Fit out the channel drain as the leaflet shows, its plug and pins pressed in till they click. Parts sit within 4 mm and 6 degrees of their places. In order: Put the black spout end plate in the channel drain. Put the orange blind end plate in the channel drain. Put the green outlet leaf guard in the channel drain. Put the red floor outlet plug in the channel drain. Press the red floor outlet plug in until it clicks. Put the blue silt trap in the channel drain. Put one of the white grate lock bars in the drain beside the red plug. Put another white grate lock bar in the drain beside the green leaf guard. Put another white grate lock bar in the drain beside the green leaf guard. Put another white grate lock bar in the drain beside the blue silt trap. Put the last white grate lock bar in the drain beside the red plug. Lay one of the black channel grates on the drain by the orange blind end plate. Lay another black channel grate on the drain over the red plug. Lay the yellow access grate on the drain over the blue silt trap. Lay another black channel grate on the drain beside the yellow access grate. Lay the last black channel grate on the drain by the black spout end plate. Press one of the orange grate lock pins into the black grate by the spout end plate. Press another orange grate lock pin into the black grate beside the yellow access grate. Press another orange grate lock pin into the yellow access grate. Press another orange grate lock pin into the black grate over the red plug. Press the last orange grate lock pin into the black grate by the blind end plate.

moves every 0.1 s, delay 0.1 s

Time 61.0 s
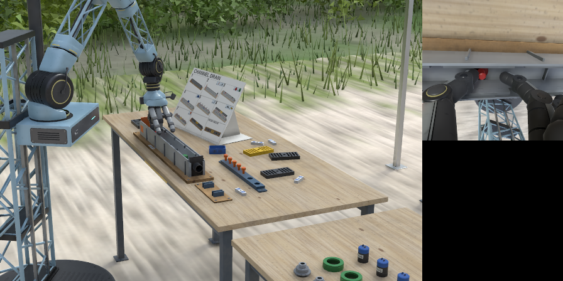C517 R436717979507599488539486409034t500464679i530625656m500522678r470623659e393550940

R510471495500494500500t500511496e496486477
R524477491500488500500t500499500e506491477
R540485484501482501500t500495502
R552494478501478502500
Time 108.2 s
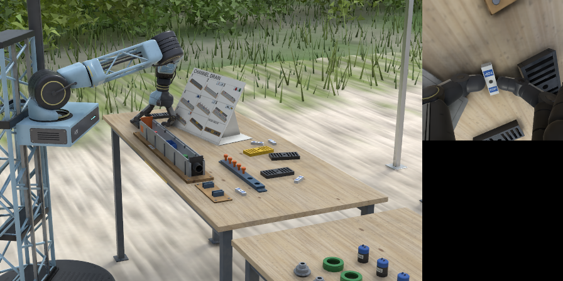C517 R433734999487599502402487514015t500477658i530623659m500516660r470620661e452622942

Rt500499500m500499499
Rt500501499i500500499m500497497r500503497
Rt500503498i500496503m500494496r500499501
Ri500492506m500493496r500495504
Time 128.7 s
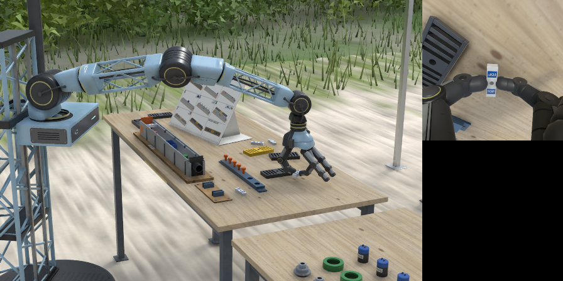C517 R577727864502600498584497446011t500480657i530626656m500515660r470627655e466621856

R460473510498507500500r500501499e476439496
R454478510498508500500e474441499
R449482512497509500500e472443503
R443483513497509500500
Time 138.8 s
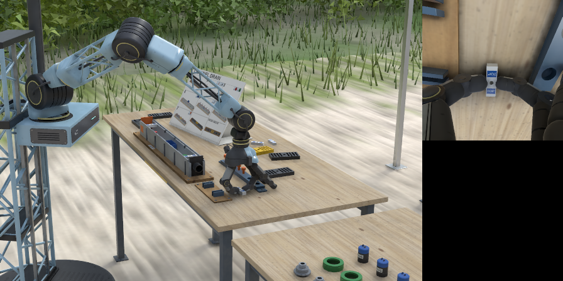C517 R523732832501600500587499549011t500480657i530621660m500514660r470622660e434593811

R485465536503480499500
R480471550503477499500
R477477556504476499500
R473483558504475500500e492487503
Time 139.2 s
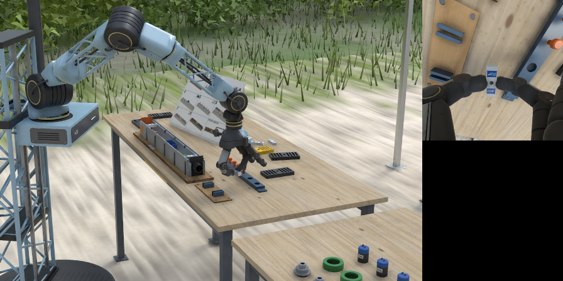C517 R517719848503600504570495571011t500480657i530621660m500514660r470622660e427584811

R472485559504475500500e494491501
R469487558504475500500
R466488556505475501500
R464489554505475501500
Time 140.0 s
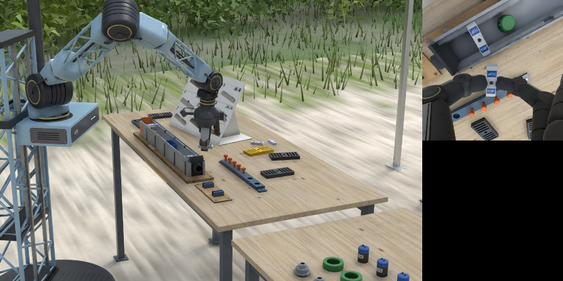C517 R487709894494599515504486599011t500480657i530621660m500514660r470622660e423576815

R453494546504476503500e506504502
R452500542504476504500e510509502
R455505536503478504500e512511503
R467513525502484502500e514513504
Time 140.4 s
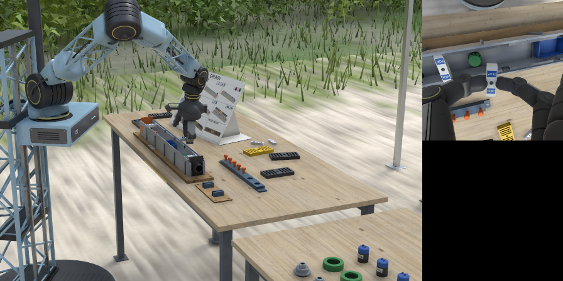C517 R470708909487598515475482595011t500480657i530621660m500514660r470622660e425577816

R481518514502491502500e514514502
R493514504e509510500
R498506501e504505499
Re500501499
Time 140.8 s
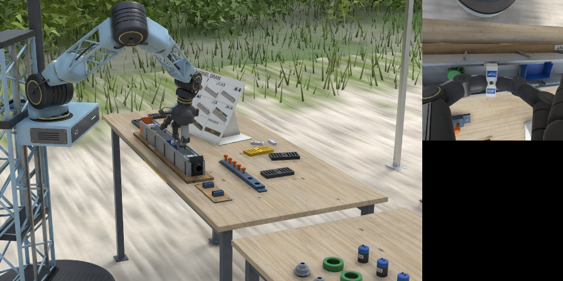C517 R463713914483597515465479591011t500480657i530621660m500514660r470622660e430581818

hold
hold
R501501500
R502503500499500499500
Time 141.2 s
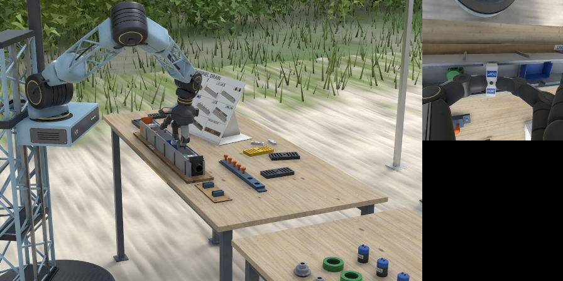C517 R463713914483597516465479591011t500480657i530621660m500514660r470622660e430581818

R503505501
R503505501
R502504501
R501504500500500499500
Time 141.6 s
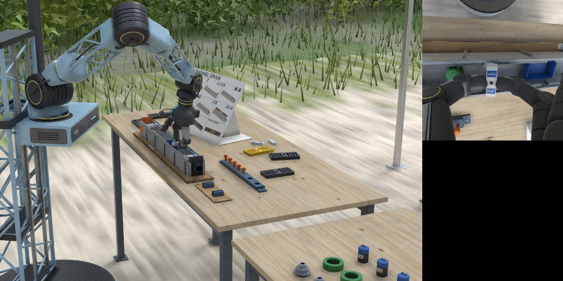C517 R464715915484598515465480592011t500480657i530621660m500514660r470622660e432582819

R500503500501500498500
R500503500502500495500
R499502499503500492500
R500502498503500493500
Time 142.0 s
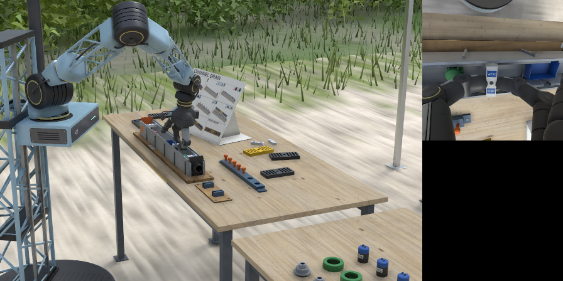C517 R464716915488598517464480591011t500480657i530621660m500514660r470622660e431581819

R500501497501500496500
R501502497498500498500
R500503500495500498500e504492515
R500504501494500498500
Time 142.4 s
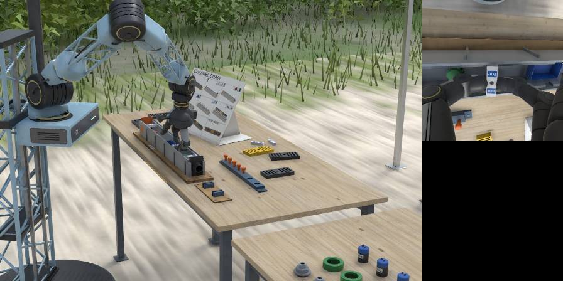C517 R465717914494598517463482591011t500480657i530621660m500514660r470622660e429577820

R500505501495500498500
R499504500497500498500
R499505500
hold
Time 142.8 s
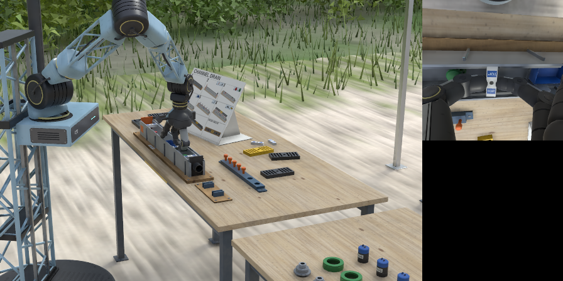C517 R464719914497599511463489592011t500480657i530622660m500514660r470622660e430575826

Ri500508492r500505496
R500501500499500500500i500508492r500508492
Ri500508492r500507493
Rr500502498
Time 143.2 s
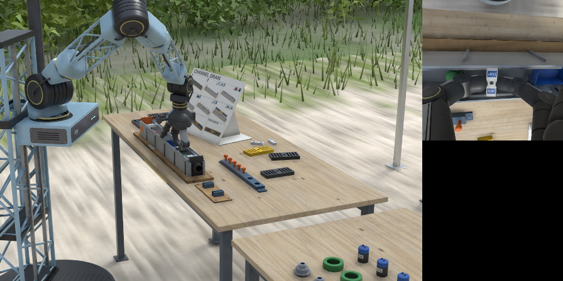C517 R464720914496599511463489592011t500480657i530625656m500514660r470627655e431575826

Rt500502499i500502498m500496498r500498502
R500500500500499500500t500501500i500498502m500499500r500497503
Rt500499500m500501500
R500499500500500500500
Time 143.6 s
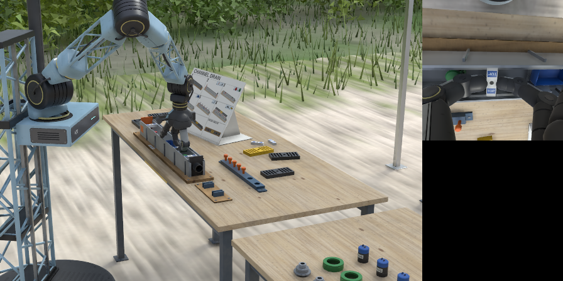C517 R464720914496599510462489592013t500480657i530625657m500516660r470626655e431575827

Rt500498500m500501499
R500500500t500498500
R500494500t500494500m500505500
R500483500t500491500m500510500r500499501
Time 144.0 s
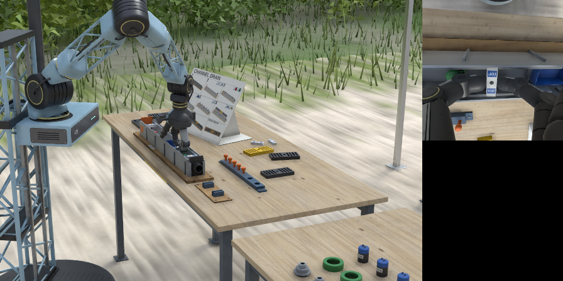C517 R464719914496599510462489592017t500477657i530624657m500517660r470626656e431574827

R508475505500505500500t500489501m500512500
R523476514499513500500t500491501m500511500e499491512
R541484524498520500500t500496500e514498526
R555493529497524500500m500503500e525506536
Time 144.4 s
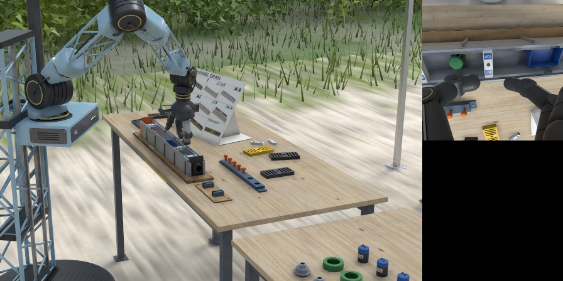C517 R473710919498600510477490597040t500467658i530624657m500530660r470625656e430571831

R562501531497527500500e531512541
R566506530497528500500e534518544
R566508529497528500500e533521543
R566510528497528499500e532524544
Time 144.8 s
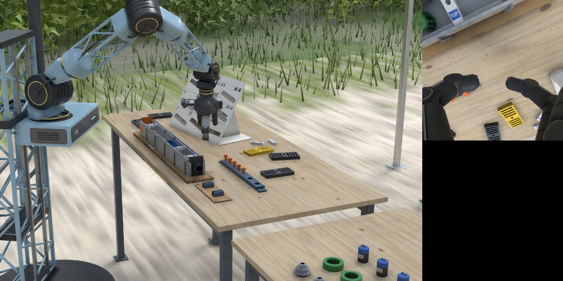C517 R498711931499600506515494599040t500467657i530624657m500531660r470625656e443578848

R566512528498528499500e532529545
R566513529498528500500e531533546
R563514530498527500500e529537548
R560515531498525500500e526539549
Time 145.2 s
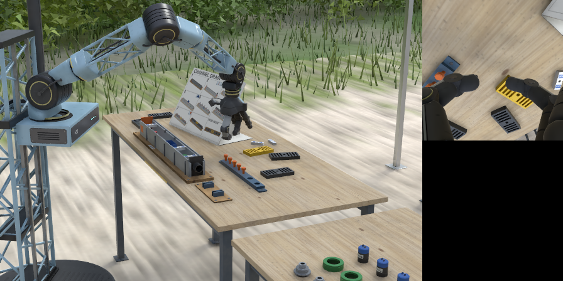C517 R524716943499600502551498586040t500467657i530624657m500531660r470625656e456591866

R555516533498520499500e524542549
R551516536499512499500
R544517541
R533517549
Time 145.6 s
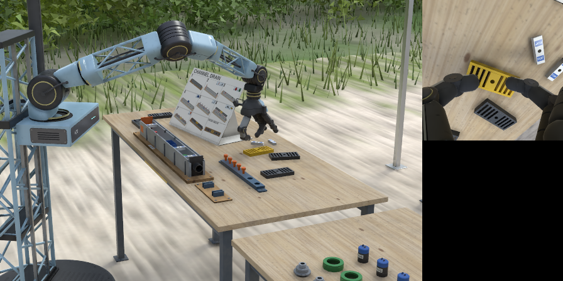C517 R544722958498600501567501574040t500467657i530624657m500531660r470625656e465610886

R520516555
R506515546
R498514530e500516522
R496509512
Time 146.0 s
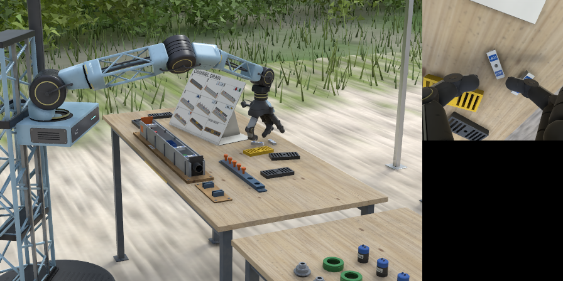C517 R549728975499600500567501574040t500467657i530624657m500531660r470625656e466621901

hold
hold
hold
hold
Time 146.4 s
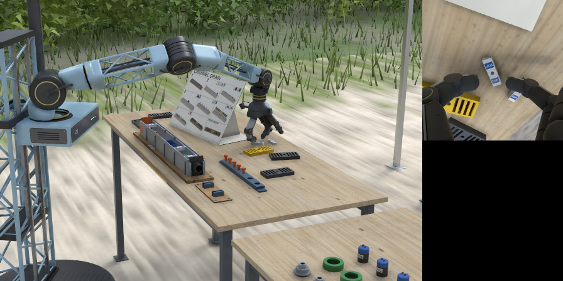C517 R548729977500600500567500575040t500467657i530624657m500531660r470625656e466623903

R499506501500498499500t500505500m500497500
R498511502500496499500t500507500m500495500
R497514502500496500500
R498512502500497500500m500495500
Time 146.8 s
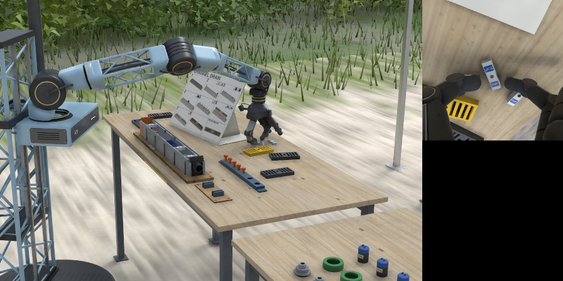C517 R548732977500600501564499577031t500472657i530624657m500527660r470625656e466624903

R499510501m500495500
R500507501t500502500m500495500
R500503500t500502500m500495500
Rt500503500m500495500
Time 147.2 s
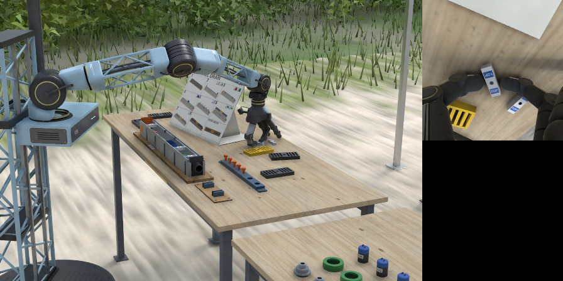C517 R547735978501600500563499578025t500474657i530624657m500522660r470625656e467625904

Rt500503501m500496501
Rt500503501m500496501
Rt500503501m500495501
Rt500504500m500495500
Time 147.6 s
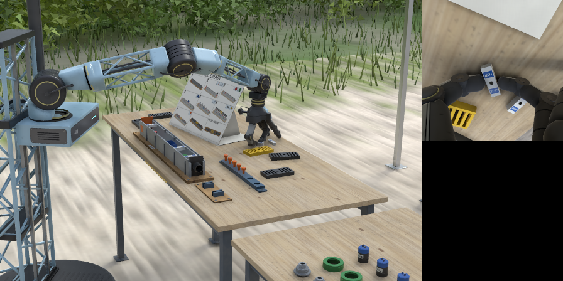C517 R547735978501600500563499578016t500477658i530624657m500517660r470625656e467625904

Rt500504500m500495500
Rt500500499m500498499r500499501
Rt500501499i500498501m500496498r500496504
Rt500503498i500494505m500493496r500493506
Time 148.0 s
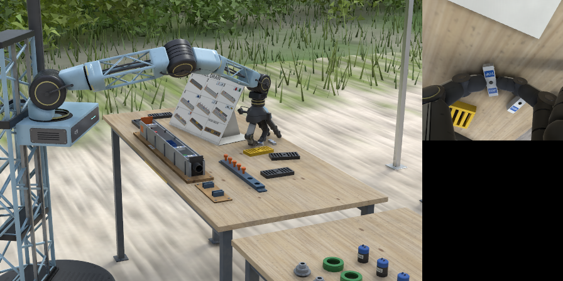C517 R547735978501600501563499578013t500478657i530623658m500515660r470624657e467625904

Ri500491508r500493506
Rt500505499i500492506m500493497r500492506
Ri500492506m500493497r500492506
Ri500492506r500492506
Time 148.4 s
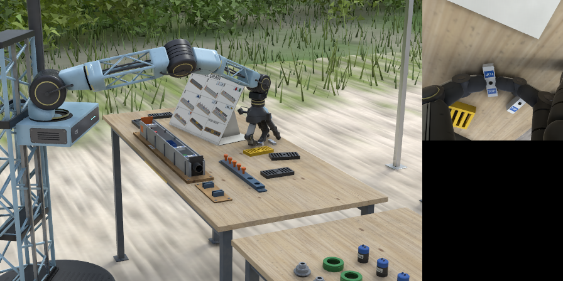C517 R547735978501600501563498578012t500479657i530616664m500514660r470617664e467625903

Ri500492506m500492497r500492506
hold
Rr500492505
Rr500492505
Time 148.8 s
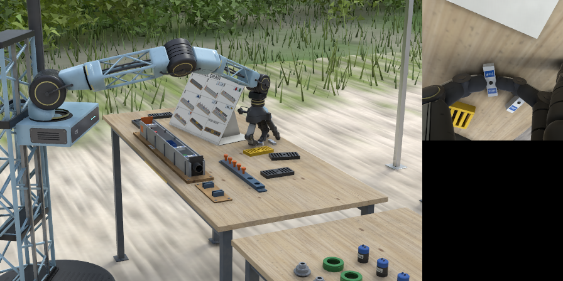C517 R548735978502600502563497578012t500479657i530614666m500514660r470613666e467624903

hold
Rr500492505
Ri500505496r500505496
hold
Rr500505496
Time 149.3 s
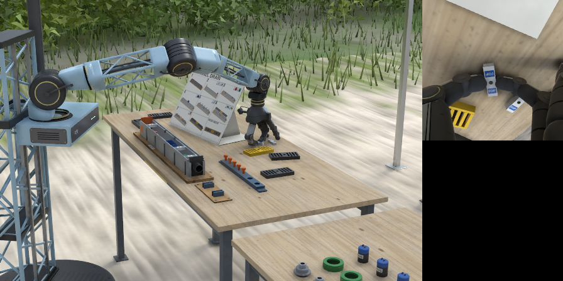C517 R547735978502600502563497578011t500479657i530615665m500514660r470615665e467624903

Ri500505496m500492496r500505496
Rt500503499i500505496r500505496
Ri500505496
Ri500504496
